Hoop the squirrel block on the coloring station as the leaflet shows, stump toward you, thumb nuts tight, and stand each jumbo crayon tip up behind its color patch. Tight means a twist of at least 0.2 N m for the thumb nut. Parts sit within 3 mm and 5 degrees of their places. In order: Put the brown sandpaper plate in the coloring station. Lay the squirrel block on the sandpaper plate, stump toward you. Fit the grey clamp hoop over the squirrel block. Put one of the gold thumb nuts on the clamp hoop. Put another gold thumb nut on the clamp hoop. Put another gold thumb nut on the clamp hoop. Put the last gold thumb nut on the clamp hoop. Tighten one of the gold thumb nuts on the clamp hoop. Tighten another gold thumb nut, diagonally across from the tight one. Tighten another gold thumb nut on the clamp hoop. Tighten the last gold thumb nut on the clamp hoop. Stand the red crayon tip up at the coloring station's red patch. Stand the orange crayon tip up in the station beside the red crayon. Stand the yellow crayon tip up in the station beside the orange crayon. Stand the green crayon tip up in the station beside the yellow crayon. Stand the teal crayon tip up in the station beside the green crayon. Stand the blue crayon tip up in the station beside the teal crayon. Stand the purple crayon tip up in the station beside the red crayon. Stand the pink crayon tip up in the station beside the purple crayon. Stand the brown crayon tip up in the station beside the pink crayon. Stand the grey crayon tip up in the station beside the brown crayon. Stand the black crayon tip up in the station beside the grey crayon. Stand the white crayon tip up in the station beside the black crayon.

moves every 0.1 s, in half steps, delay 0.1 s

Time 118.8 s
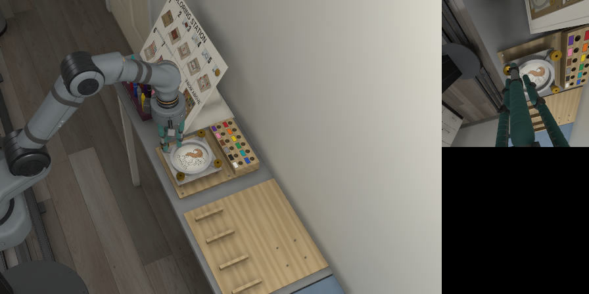C553 R476840503501600500547500588036e428741479

R484500507500430500500
R490500504500456502500
R496500502500478502500
R498500500500492500500
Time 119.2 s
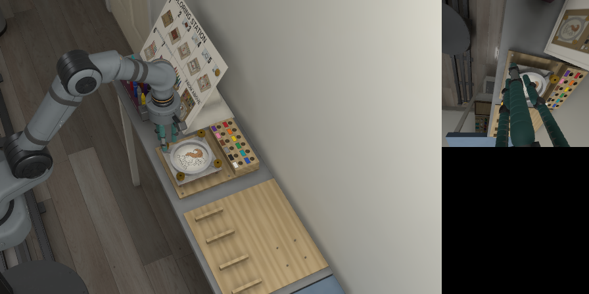C553 R474840504500600500512500599036e427739479

hold
hold
hold
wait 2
R500508500
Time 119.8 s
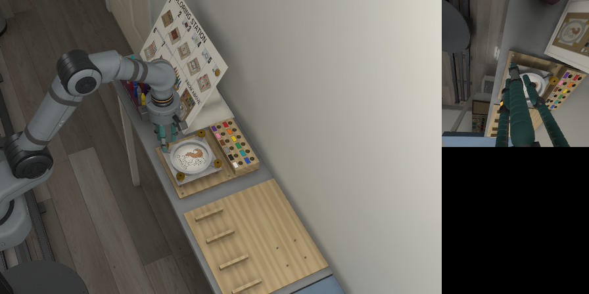C553 R474840504501600500510500599036e427739479

R500518498500500502500
R498522498
R500518498500500500464
R500510500
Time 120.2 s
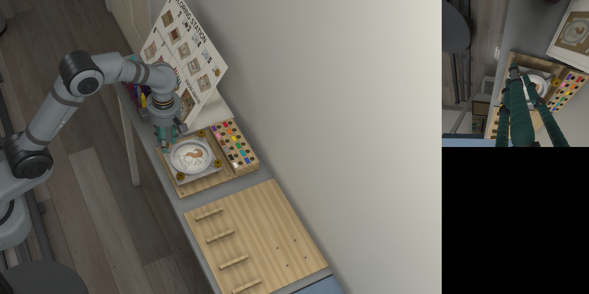C553 R474843503500600500510500599036e428740479

hold
R500500500
hold
hold
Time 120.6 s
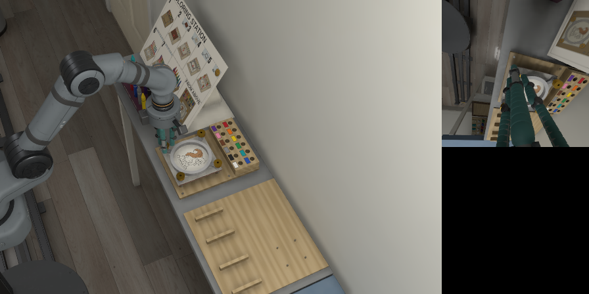C553 R473844503500600500510500599026e428741480

R502500502500508500500
R504500502500550500500
R504500502500594500500
R504500502500614498500
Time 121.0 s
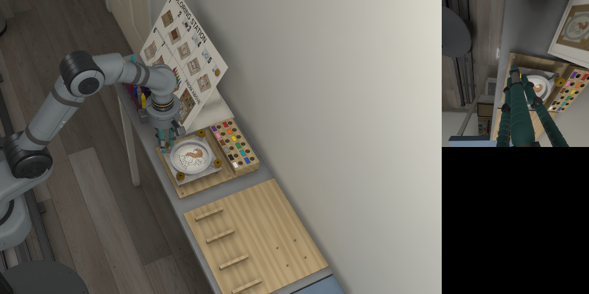C553 R473844503499600500525500597025e428741480

R504500502500614498500
R504500502500588500500
R504500502500558500500
R504500504500542500500
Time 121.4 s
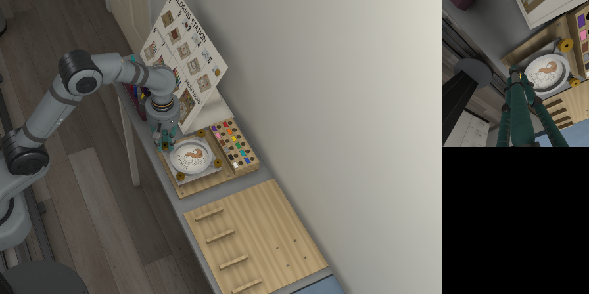C553 R473844503500600500586500552025e427741481

R504500504500540500500e494506510
R504500504500540498500
R504500504500546498500
R504500504500572498500
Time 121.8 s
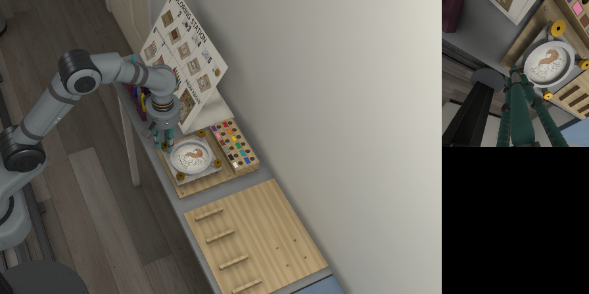C553 R473844503500600500598500519025e426742483

R504500504500602500500
R504500504500616500500
R504500504500618498500
R506500504500618498500
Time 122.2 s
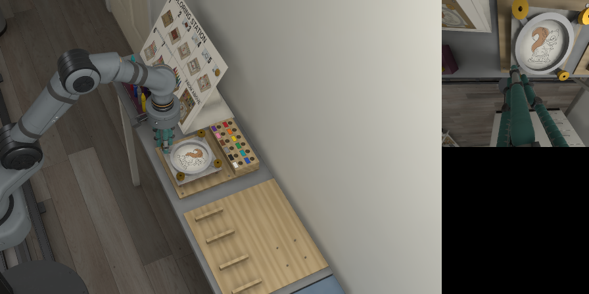C553 R473844503499600500590501457025e425743483

R506500504500618498500
R506500504500620498500
R506500504500618498500
R506500504500620498500
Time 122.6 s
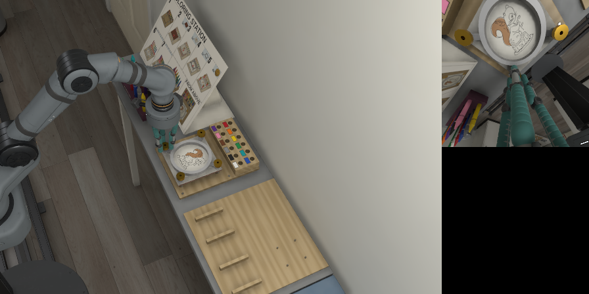C553 R473844503499600500524500403024e424744485

R506500502500620498500
R506500502498618498500e488514508
R506500502498618498500
R506500502498620498500
